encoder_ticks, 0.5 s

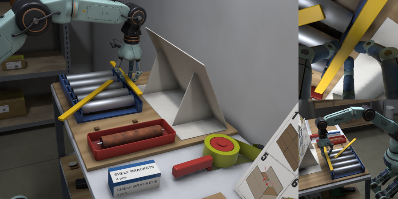R joints -5 35 52 1 83 6, 601 60 101, -2 3 -100, 100 -2 -2, 24, tips 0 -22 147, 16 10 146, -16 11 146. Torso joints 151. Base. Camera 182 -938 596, 41 78 -48, 90 -43 7
1989,2451,2637,2057,2988,2119,24,0,-22,147,16,10,146,-16,11,146,151,0,0,2048

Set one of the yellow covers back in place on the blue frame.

1987,2460,2651,2056,2965,2118,9,0,-16,145,15,6,145,-13,6,144,151,0,0,2048
